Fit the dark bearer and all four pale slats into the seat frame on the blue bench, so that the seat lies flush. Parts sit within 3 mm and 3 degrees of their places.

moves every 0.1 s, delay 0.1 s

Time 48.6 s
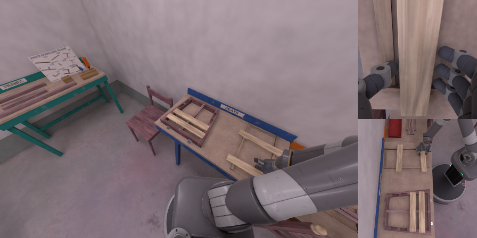C550 R626703301503600503558496581061t500457675i530541678m500541678r470541678e598543269

Rt500506501i500494500m500494500r500494500
Rt500506500i500496500m500497500r500497500
Rt500514497i500493499m500493499r500493499
Rt500522493i500489497m500489497r500489497
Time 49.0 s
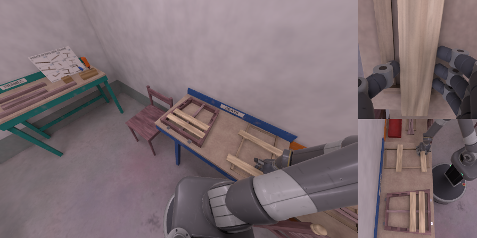C550 R626702301503600503558496581054t500460676i530537678m500537678r470537678e598543269

Rt500524493i500487497m500488497r500488497
Rt500525493i500485497m500485497r500485497
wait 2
R500491500
R500480501
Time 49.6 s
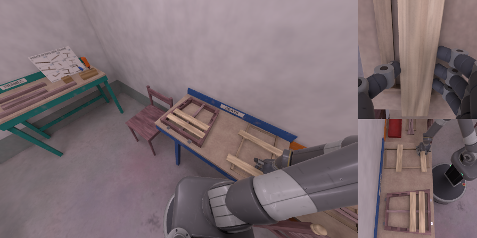C550 R626702301503600503558496581050t500463675i530536678m500536678r470536678e598543269

R498469503
R494463508501500500500
R485470521
R476481534501500500500
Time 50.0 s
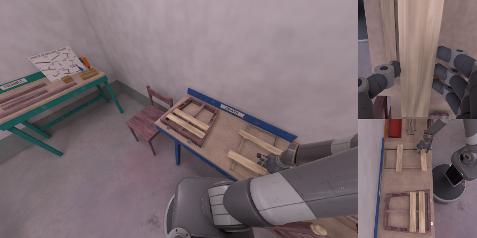C550 R625689304504600504558495581050t500463675i530536678m500536678r470536678e589536264

R471491543501500500500
R470497544502501500500
R470500543
R470500543
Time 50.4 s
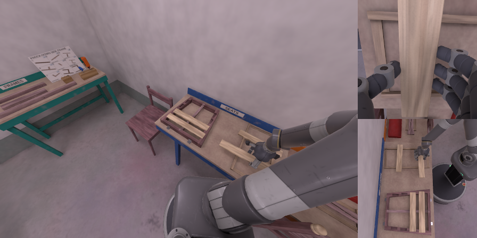C550 R614685320504600505558493581050t500463675i530536678m500536678r470536678e582532273

R470500544502500500500
R470500544e495504522
R470500543502500500500
R471500543502501500500
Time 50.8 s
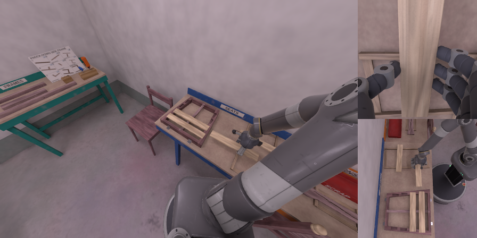C550 R599685342505600507559492580050t500463675i530536678m500536678r470536678e578534284

R470499543
R470499544502500500500
R471499543502500500500
R471499543502500500500
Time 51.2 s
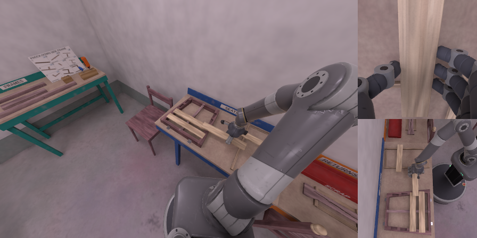C550 R586685361505600508560490580050t500463675i530536678m500536678r470536678e574536296

R470500543502500500500
R470500543502501500500
R470499543502501500500
R470499543502500500500
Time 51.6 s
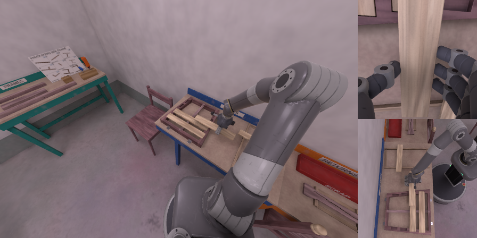C550 R573686381506599510560489579050t500463675i530536678m500536678r470536678e569541308

R470499544502500500500e490515524
R470499543502500500500e490516524
R470499543503500500500e487517524
R470499543e485518524
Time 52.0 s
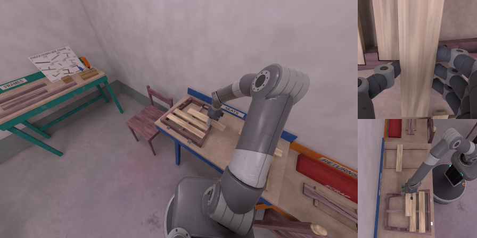C550 R560686400506599512561487578050t500463675i530536678m500536678r470536678e563548320

R471500542502501500500e484520524
R473501540e485521523
R477505534502500500500e487520520
R482509526e489518517
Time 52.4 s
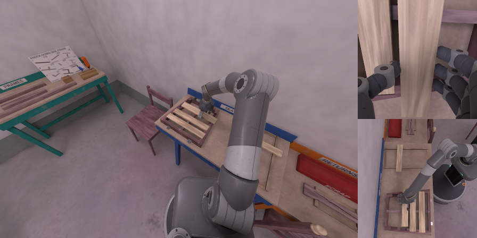C550 R549686416507599513561486578050t500463675i530536678m500536678r470536678e557557330

R490512514502500500500e494514511
R497512506
R500507501
R500502500501500500500
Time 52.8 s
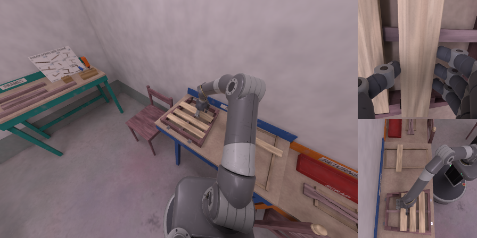C550 R544691424507599514561484577050t500463675i530536678m500536678r470536678e553564336

hold
R500499499
hold
R500501499
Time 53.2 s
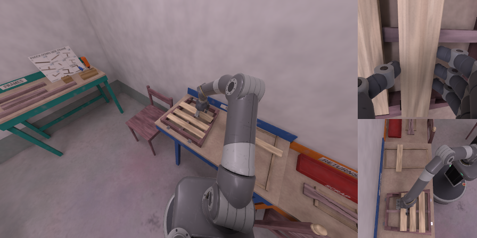C550 R544691424507599515561484577050t500463675i530536678m500536678r470536678e553564337

R500504499
R500506499500500501500
R501505499
R502502499
